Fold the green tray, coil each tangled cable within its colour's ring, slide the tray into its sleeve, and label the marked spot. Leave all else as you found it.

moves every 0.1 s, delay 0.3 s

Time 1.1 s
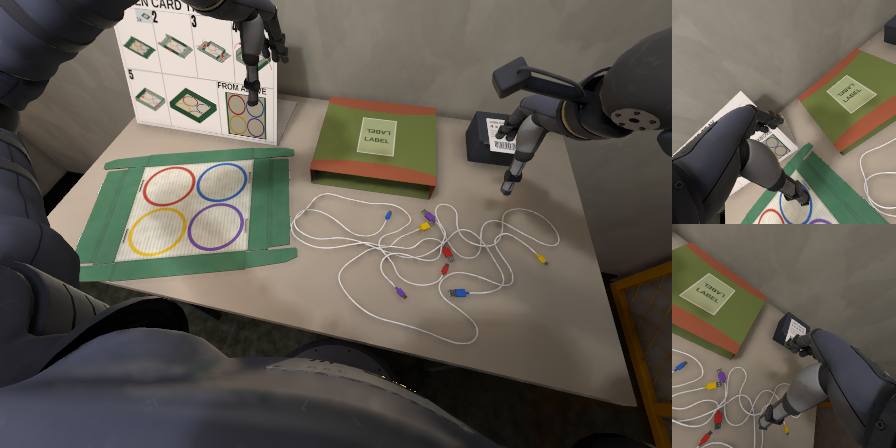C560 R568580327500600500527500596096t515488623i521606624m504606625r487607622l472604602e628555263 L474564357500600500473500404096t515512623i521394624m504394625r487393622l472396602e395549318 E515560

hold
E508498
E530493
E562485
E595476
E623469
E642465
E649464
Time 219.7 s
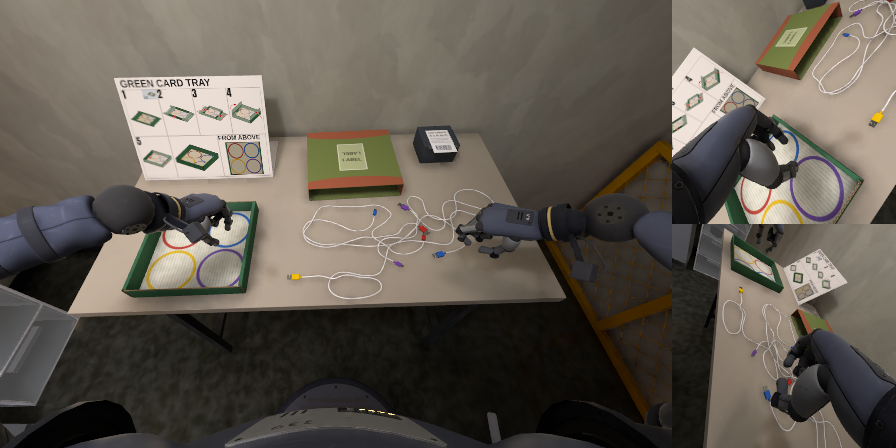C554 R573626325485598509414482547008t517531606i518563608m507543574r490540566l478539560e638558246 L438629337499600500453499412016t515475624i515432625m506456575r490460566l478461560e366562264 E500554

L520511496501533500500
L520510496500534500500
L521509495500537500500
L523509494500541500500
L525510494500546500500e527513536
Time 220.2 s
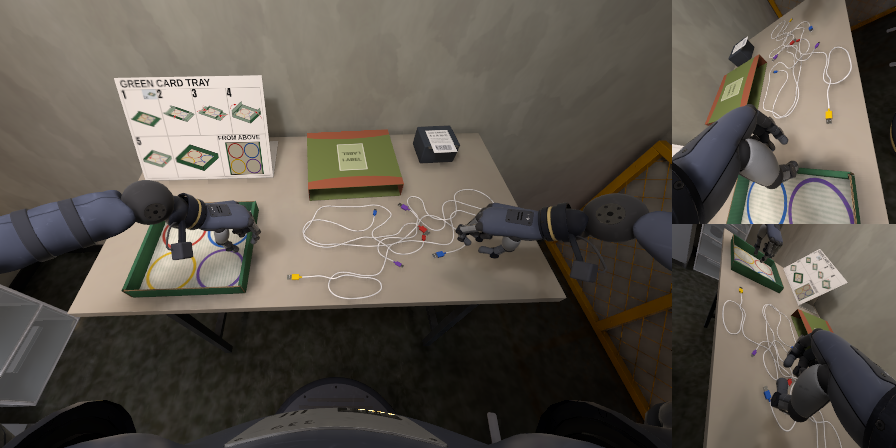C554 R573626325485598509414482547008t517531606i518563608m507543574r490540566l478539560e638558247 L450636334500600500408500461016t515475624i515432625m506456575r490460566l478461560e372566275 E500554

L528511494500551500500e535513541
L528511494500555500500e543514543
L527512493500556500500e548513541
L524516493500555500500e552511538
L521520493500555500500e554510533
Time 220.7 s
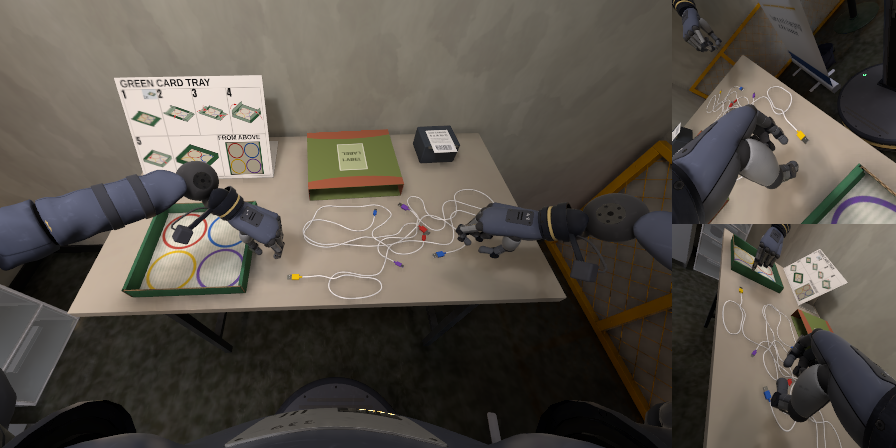C554 R573626325485598509414482547008t517531606i518563608m507543574r490540566l478539560e638558246 L464642331500600500411500545016t515475624i515432625m506456575r490460566l478461560e388574294 E500554

L516524494500551500500e552510526
L512526495500545500500e546510518
L507521496500532500500
L503510498500515500500
hold
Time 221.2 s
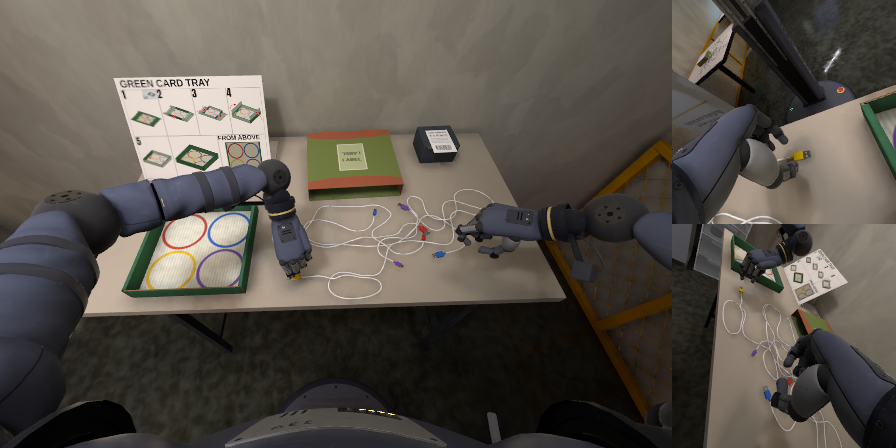C554 R573626325485598509414482547008t517531606i518563608m507543574r490540566l478539560e638558246 L473652328500600500477500597016t515475624i515432625m506456575r490460566l478461560e410578308 E500554

L499500500
hold
L500504500
L501511499
L501516499
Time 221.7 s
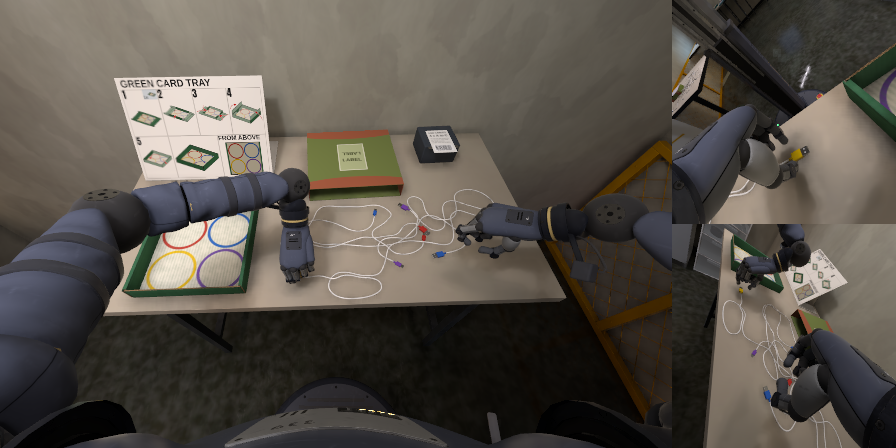C554 R573626325485598509414482547008t517531606i518563608m507543574r490540566l478539560e638558247 L475656327500600500498500600016t515475624i515432625m506456575r490460566l478461560e419581310 E500554

L500515500
L500509500
L500504500
hold
hold
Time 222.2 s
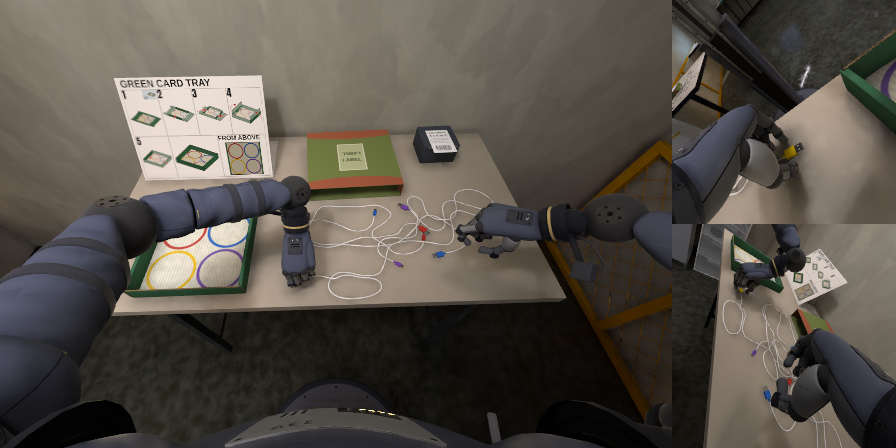C554 R573626325485598509414482547008t517531606i518563608m507543574r490540566l478539560e638558246 L475662327500600500498500600016t515475624i515432625m506456575r490460566l478461560e421584309 E500554

Lt500499501
Lt500496500i500504500
Lt500495500
Lt500495500i500504500
Lt500495500i500505500
Li500505500
Lt500495500i501506500
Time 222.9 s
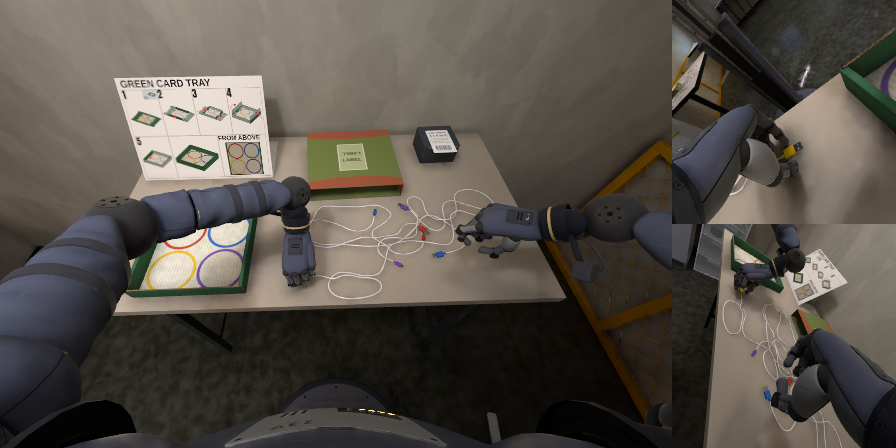C554 R573626325485598509414482547008t517531606i518563608m507543574r490540566l478539560e638558247 L475662327500600500498500600013t515473624i515434625m506457574r490460566l478461560e421584310 E500554

Lt500496500i501507500
Lt500496500i501508499
L499503501t500495500i501509499
Lt500498499i501506498
Lt500493498i501510497m500500498r500500498l501500498
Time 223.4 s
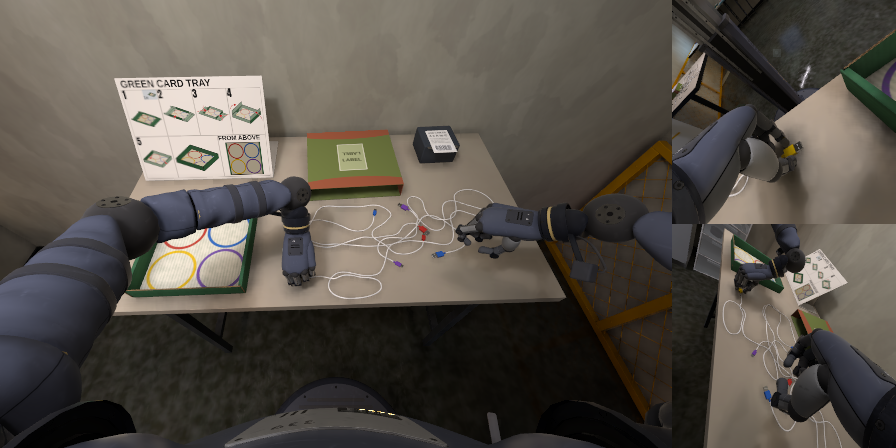C554 R573626326485598509414482547008t517531606i518563608m507543574r490540566l478539560e638558247 L475662327500600499498501600004t516466625i515437627m506457574r490460566l478461560e421584310 E500554

Lt501491497i502512496m500500497r500500497
Lm500500497l501500497
Lt501491497m500500497r500500497l501500497
Lm500500497r500500497
Lm500500497r500500497l500500498
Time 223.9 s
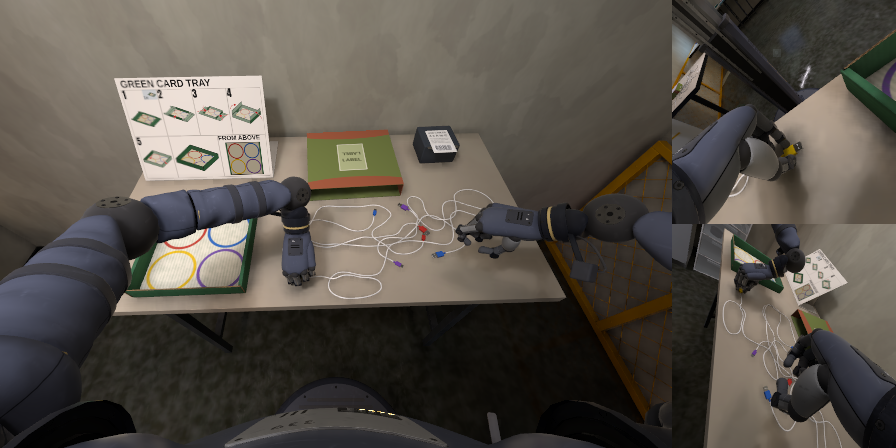C554 R573626326485598509414482547008t517531606i518563608m507543574r490540566l478539560e638558247 L475662327500600499498501600002t515465625i515440626m506456573r490460564l479461558e421584310 E500554

Lm500500497r500500497l500500498
L500500499501491500500
L502496495501476500500m500500497r500499497l500499498
L505494490500462500500e467500486
L508493486500452500500t501490497m500500497l500499498e460500481
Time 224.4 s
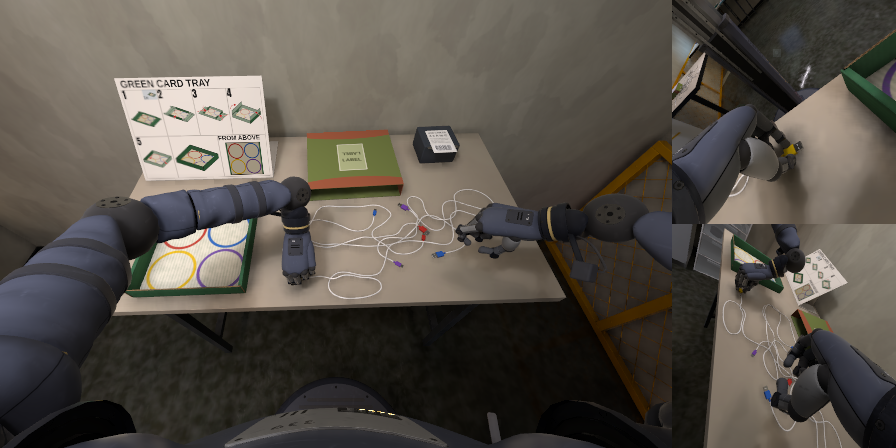C554 R573626326485598509414482547008t517531606i518563608m507543574r490540566l478539560e638558247 L475662327500600499498501600002t516465624i516439626m506456568r491460560l479461555e421584310 E500554

L512496483500449500500t501494498m500500497r499499499e459502476
L515497483500451499500t501494498m500499498r499499499l500499499e463503475
L517498484500456499500m500499498e471501479
L518499486500461500500r500499499l500499499
L517500489500465500500
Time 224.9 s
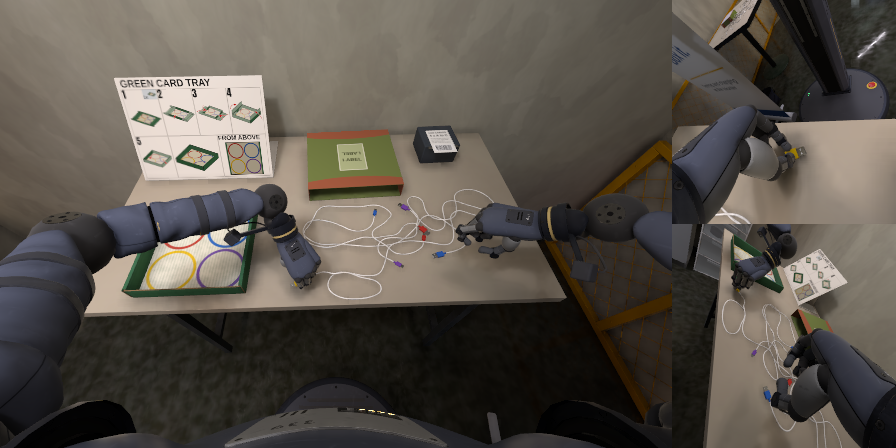C554 R573626325485598509414482547008t517531606i518563608m507543574r490540566l478539560e638558247 L479659320499600500428499570000t515463624i517446625m506456564r490459557l479460552e401585299 E500554

L515500492501469499500
L513500495500472499500
L511500497500474499500
L511499500500474500500
L512500501500473500500
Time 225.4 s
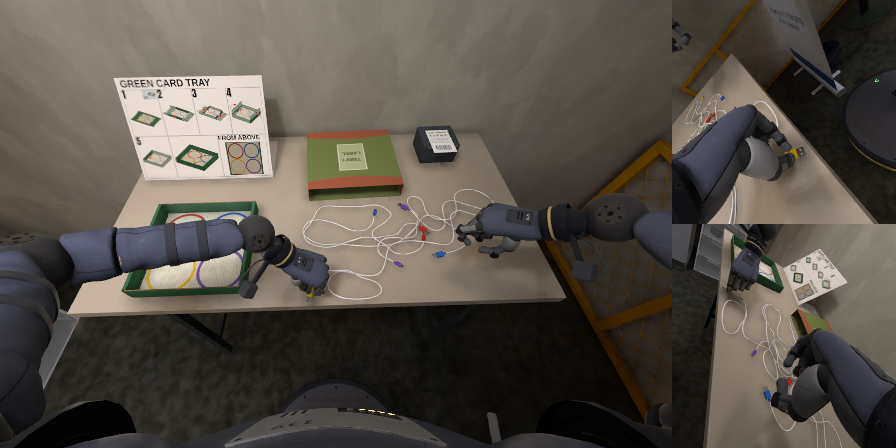C554 R573626325485598509414482547008t517531606i518563608m507543574r490540566l478539560e638558246 L487659315499600500401499516000t515463623i517446625m506455562r490458556l478458551e394585294 E500554

L513500502500470500500
L514500503500467500500
L516500504501462500500
L519500506501457500500
L521500507501451500500
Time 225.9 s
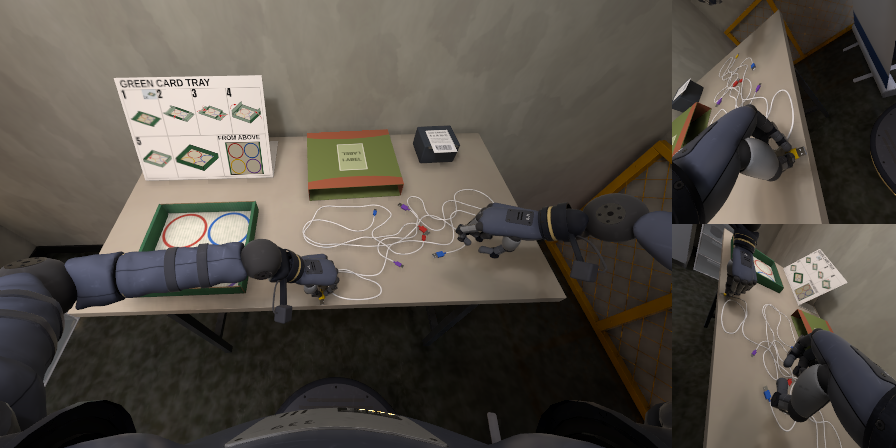C554 R573626325485598509414482547008t517531606i518563608m507543574r490540566l478539560e638558246 L494659314500600499408500461000t515463623i517446625m506455562r490458556l478458551e396597286 E500554

L522500508500446501500e559544483
L519503509500449501500e562535486
L515508509501458501500e555525488
L509509505501472501500e538515491
L504505502500487501500e519506497
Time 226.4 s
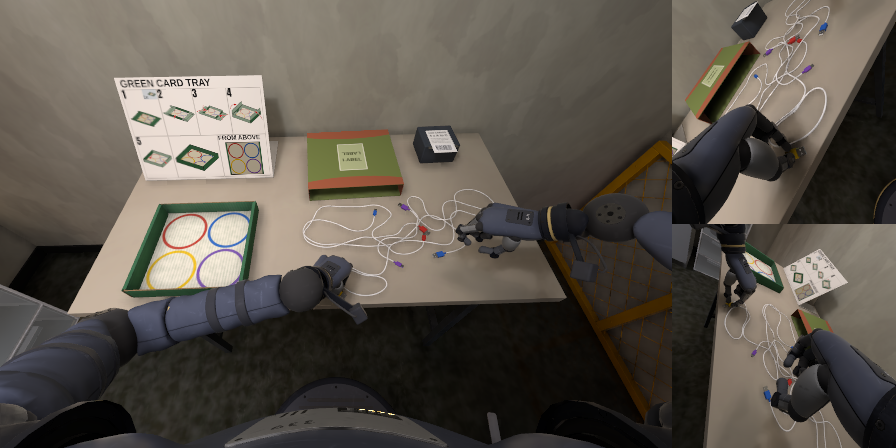C554 R573626325485598509414482547008t517531606i518563608m507543574r490540566l478539560e638558247 L504659317501600499459500409000t515463623i517446625m506455562r490458556l478458551e414616277 E500554

hold
hold
hold
hold
L500504500500500500500
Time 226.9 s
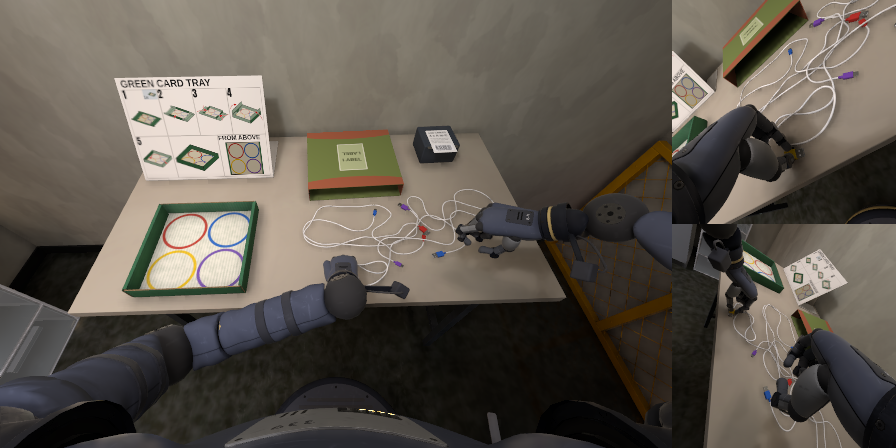C554 R573626326485598509414482547008t517531606i518563608m507543574r490540566l478539560e638558247 L508661320500600500502500400000t514463623i517445625m506455562r490458556l478458551e431623274 E500554

L500502500m500500501r500499500
L500498500t502499499i500501499m500500502r500501502l500501501
L500494500t502505501i499494501m500501507r500502506l501502506
L501491500t501508501i499490501l501502505
L500491500t500508501l501501507
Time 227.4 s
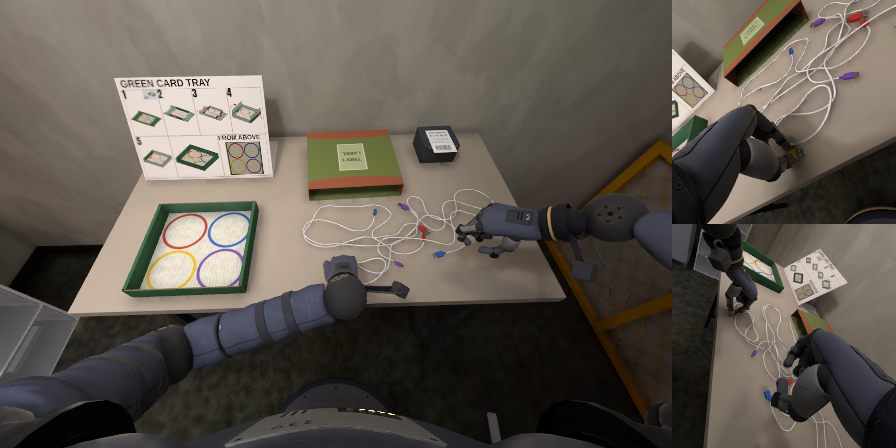C554 R573626325485598509414482547008t517531606i518563608m507543574r490540566l478539560e638558247 L508660320501600500503500400000t514463623i517445625m506455563r490458556l478458551e430623273 E500554

Li499495500m500500502r500500502
L500498500t500502500m500500502r500500502l500500502
L500500500m500500502r500500502l500500501
Lm500500502r500500502
Li500499500m500500502
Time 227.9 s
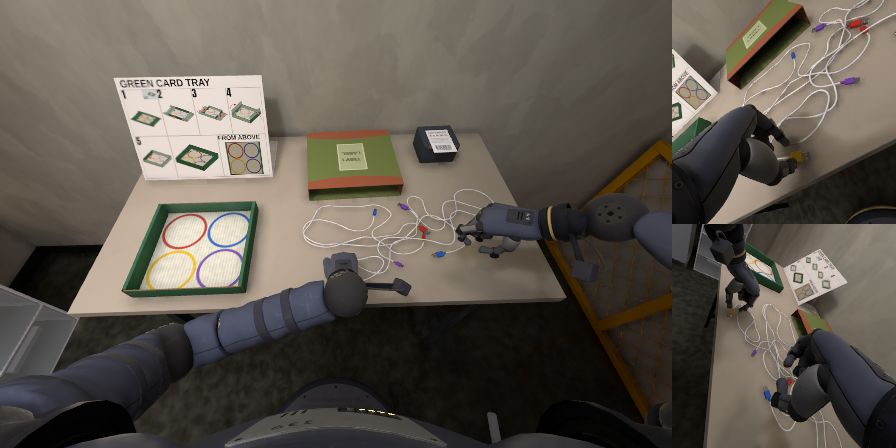C554 R573626325485598509414482547008t517531606i518563608m507543574r490540566l478539560e638558247 L508657320500600500502500400010t515471624i515436625m506456570r490460563l479461559e431623274 E500554

Lt499506502i499492502
Lt500519502i499478502m500500502r500500501
Lt500532500i500467499
Lt501533497i501469496
Lt500523497
hold
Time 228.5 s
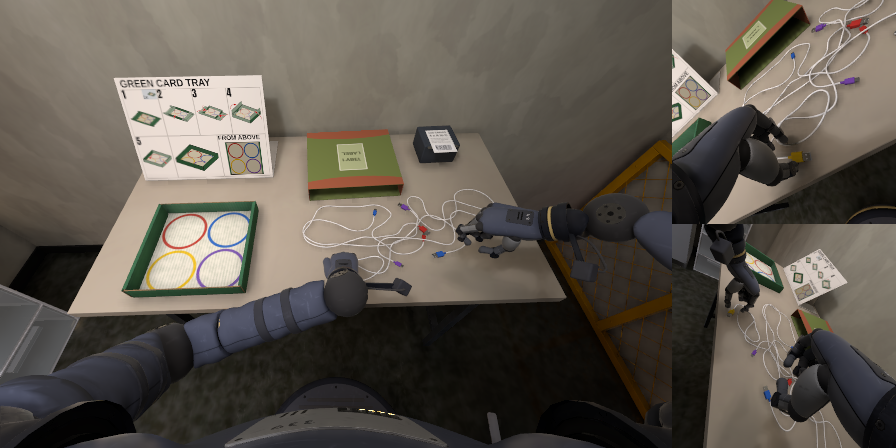C554 R573626325485598509414482547008t517531606i518563608m507543574r490540566l478539560e638558246 L508657320500600500502500400030t515483626i514420628m506456574r490460565l479461560e431623274 E500554

hold
hold
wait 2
L500500500500516500500t500488501i499514502
L500500500500533500500t500484500i499519496e468484514
L499500501500544500500t500486498i500516494
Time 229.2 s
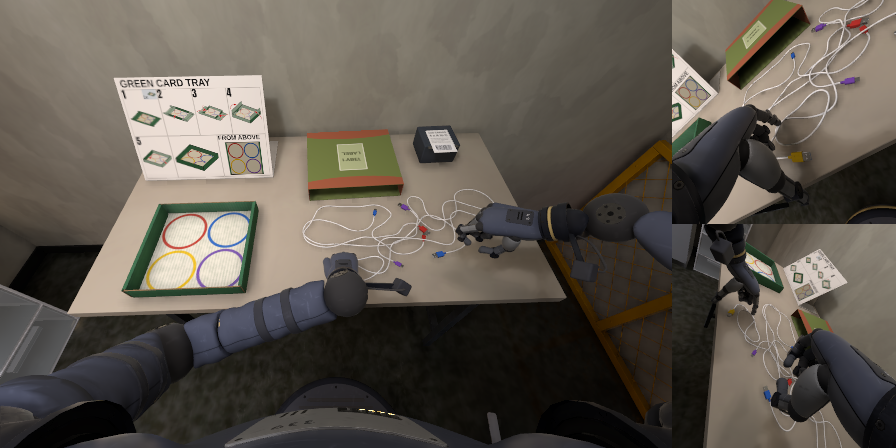C554 R573626325485598509414482547008t517531606i518563608m507543574r490540566l478539560e638558246 L508657320500600500502500400072t515512623i515395623m506456574r490460566l479461560e431623274 E500554

L499500501500551500500t500489493i501513484
L499500500500553500500t501488485i502511487
L500499500500551499500t501490485i502510491e472460532
L500499500499546499500t501489490i501510498
L500499501499541499500t501489496i500505500
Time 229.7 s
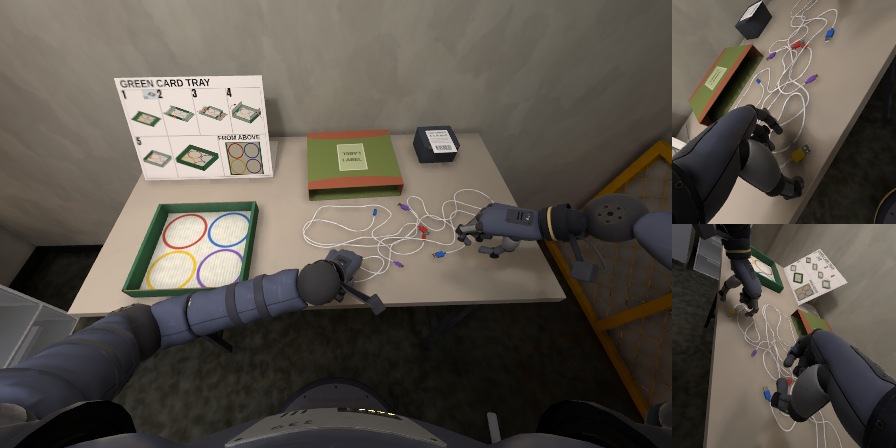C554 R573626325485598509414482547008t517531606i518563608m507543574r490540566l478539560e638558246 L508658320499600500446500416042t515494621i515417616m506456574r490460566l479461560e416614281 E500554

L500499500499537499500i501505500
L500499500500534499500t500498500i500503500
L500499500500533500500
L500500500500532500500t500501500
L500501500499535500500t500501499i500501499
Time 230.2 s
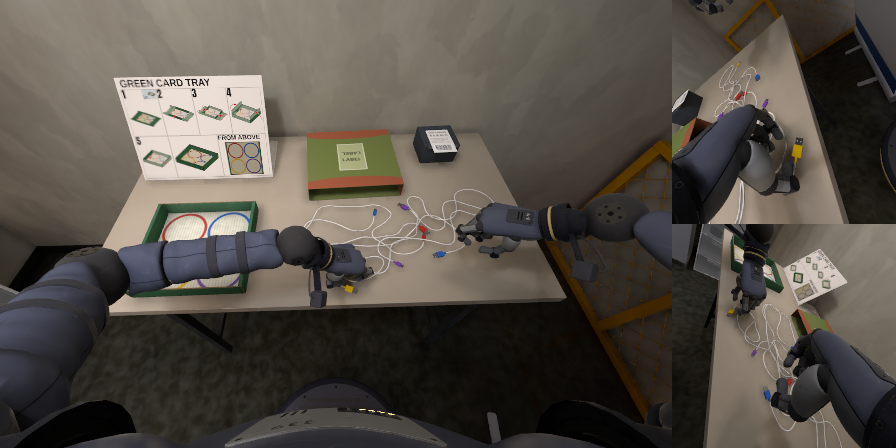C554 R573626325485598509414482547008t517531606i518563608m507543574r490540566l478539560e638558246 L508657320500600500402500481018t517476607i517430608m506456574r490460566l479461560e408595297 E500554

L501501499499538500500t500497499i500503499m500500499r500500499l500500499
L502501499500543500500t500499500i500501500m500501500r500500501l501500500
L501501498500548500500t500497499i500502499m500500499r500500499l500500499
L501502498500551500500t501498500i500498500m500500501r500500501l500500501
L501503498500552500500
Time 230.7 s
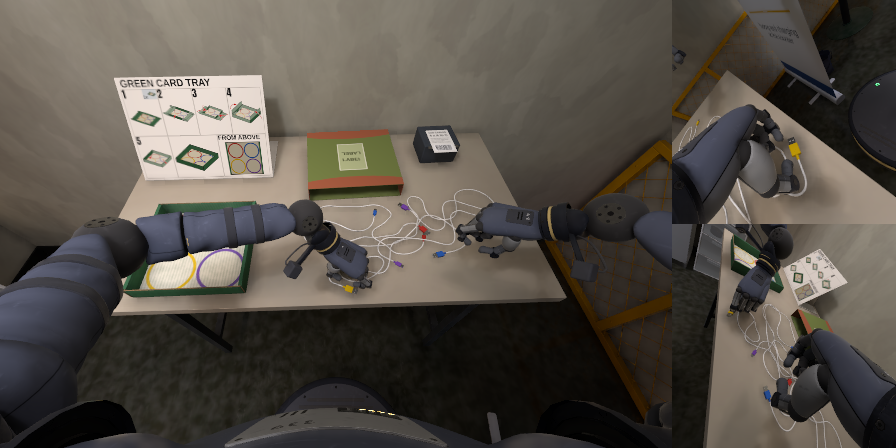C554 R573626325485598509414482547008t517531606i518563608m507543574r490540566l478539560e638558246 L508658320500600500413500550015t517476606i517434607m506456574r490460565l479461559e421590306 E500554

L501503498500548500500t500500501e547492510
L500502499500540500500
L499501500500524500500
hold
hold
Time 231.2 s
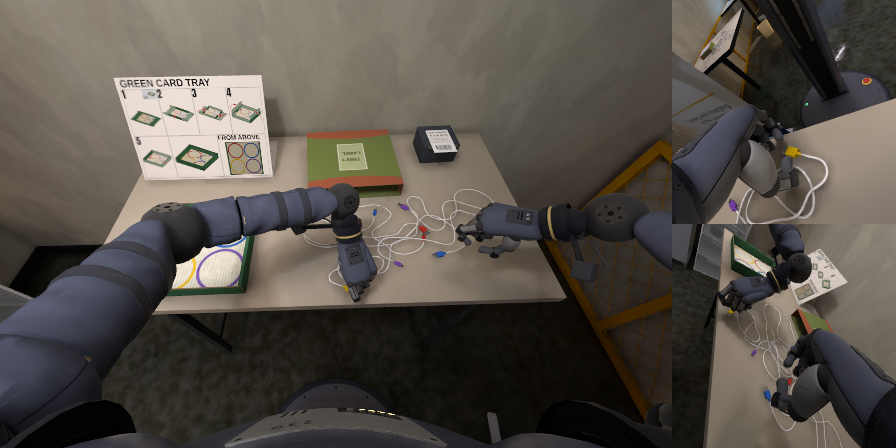C554 R573626325485598509414482547008t517531606i518563608m507543574r490540566l478539560e638558246 L509659319500600500484500599014t517474606i517432607m506456574r490460566l479461560e443587311 E500554

hold
L490503500501516501500
L480507501501532500500
L481515500500534500500
L489521499500527500500
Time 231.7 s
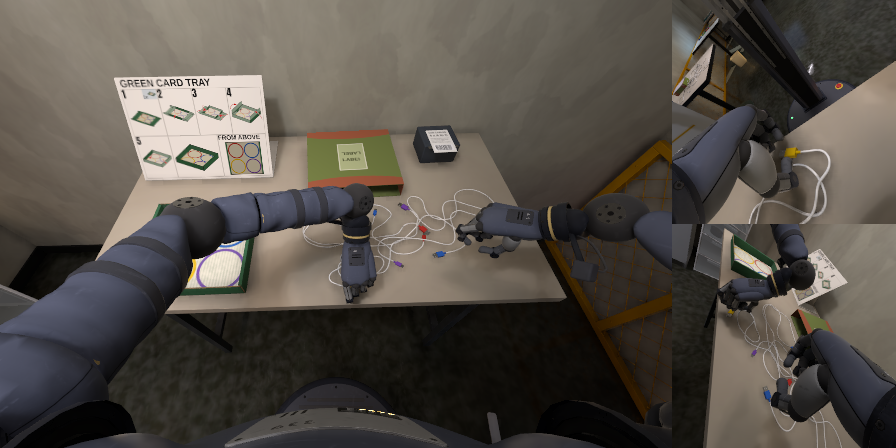C554 R573626325485598509414482547008t517531606i518563608m507543574r490540566l478539560e638558246 L509659319500600500498500600014t517474607i517432607m506456574r490460566l479461560e446587312 E500554

L503516496500516501500
L515506495e519508493
L519501496e518510492
L517501497e515510491
L510501498e509506494
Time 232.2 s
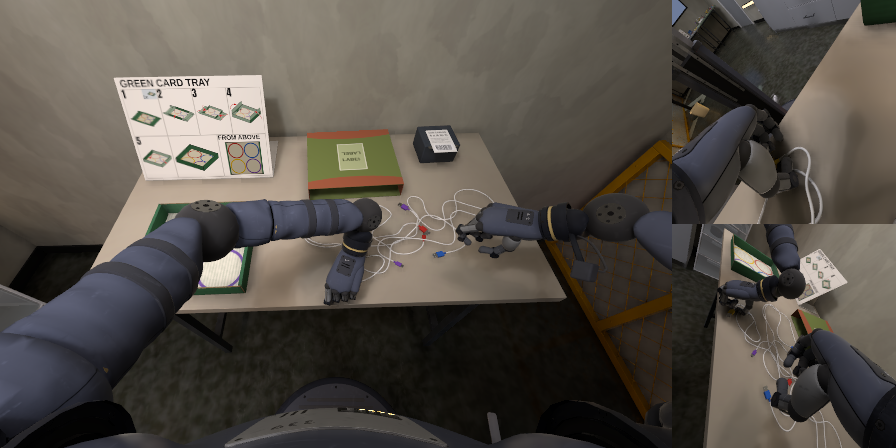C554 R573626325485598509414482547008t517531606i518563608m507543574r490540566l478539560e638558246 L504666318500600500545500589014t517474607i517432607m506456574r490460566l479461560e454589310 E500554

hold
Lt499500500
hold
Lt500496500i500504501
Lt500495500
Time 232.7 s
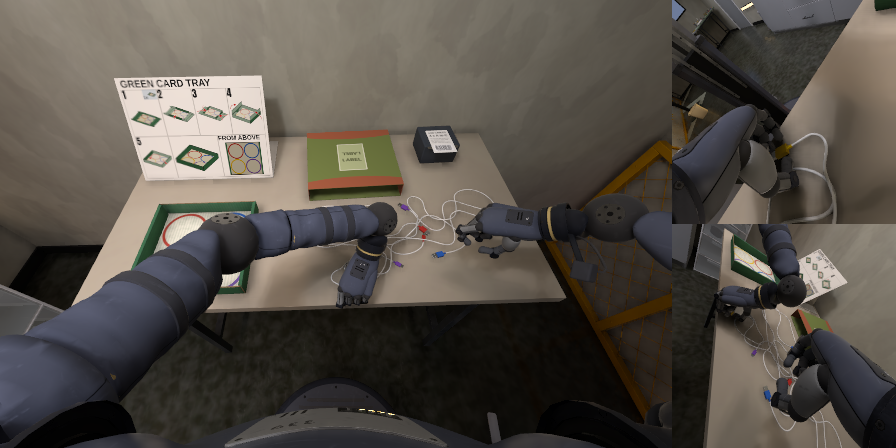C554 R573626325485598509414482547008t517531606i518563608m507543574r490540566l478539560e638558247 L509667317500600500545500589014t518474606i517432607m506456574r490460566l479461560e458592308 E500554

Li500505500
Li501505500
Li501505500
Lt500498500i501505500
Li499500500
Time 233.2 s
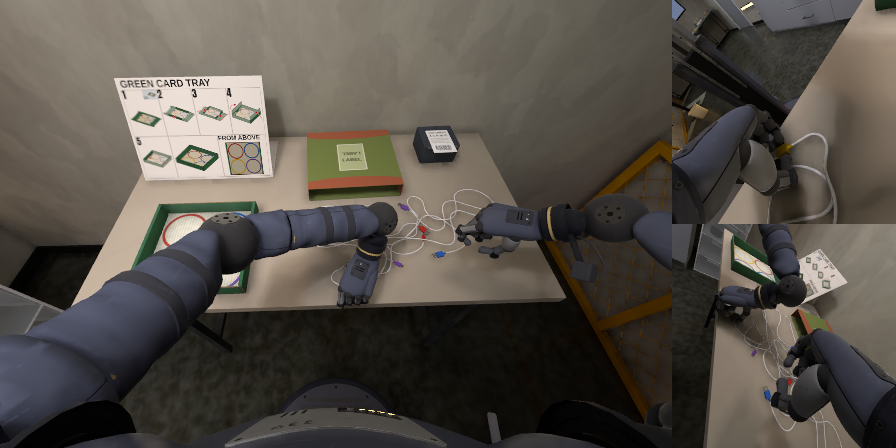C554 R573626325485598509414482547008t517531606i518563608m507543574r490540566l478539560e638558247 L509666317500600500545500589008t518470606i518437608m507456574r490460566l479461560e458592308 E500554

Lt500498499i500502499m500500499r500500499l500500499
Lt500495498i500505498m500500497r500500497l500500497
Lt500494497i501507497l501500497
Lt500494497m500500497r500500497
Lm500500497r500500497l501499497
